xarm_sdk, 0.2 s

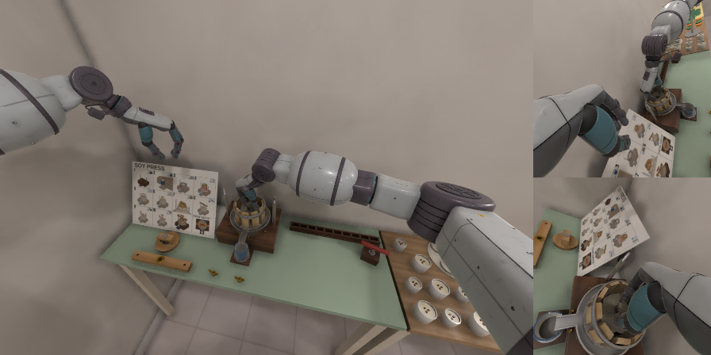R 694 138 170, -6 -10 -99, 64 76 -12, 10, tips 22 37 153, 23 80 154, 9 56 79. L 682 408 406, 1 0 -100, -62 78 0, 20, tips 22 -38 153, 33 -78 154, 9 -78 155. Base. Head 6 38. Camera 154 9 747, 78 8 -62, 11 -99 0
right.set_servo_cartesian([693.8, 137.6, 169.8, -173.3, 0.9, 140.2])
right.set_gripper_position(71)
right.move_thumb(21.8, 37.4, 153.3)
right.move_index(23.4, 79.8, 154.4)
right.move_middle(8.7, 55.8, 78.8)
left.set_servo_cartesian([682.5, 407.6, 405.7, -179.8, 0.2, -141.4])
left.set_gripper_position(141)
left.move_thumb(21.6, -37.8, 152.9)
left.move_index(33.3, -77.8, 154.3)
left.move_middle(9.3, -78.1, 154.8)
base.move(0.0, 0.0, 0.0)
head.move(6.1, 38.2)

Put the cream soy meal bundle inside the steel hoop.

right.set_servo_cartesian([694.2, 137.8, 169.3, -173.2, 0.9, 140.2])
right.set_gripper_position(85)
right.move_thumb(21.7, 35.0, 152.4)
right.move_index(22.9, 83.4, 154.4)
right.move_middle(8.7, 55.0, 79.4)
left.set_servo_cartesian([682.8, 407.9, 405.8, -179.7, 0.2, -141.4])
left.set_gripper_position(143)
left.move_thumb(21.5, -37.8, 152.8)
left.move_index(33.4, -78.6, 154.2)
base.move(0.0, -0.1, 0.0)
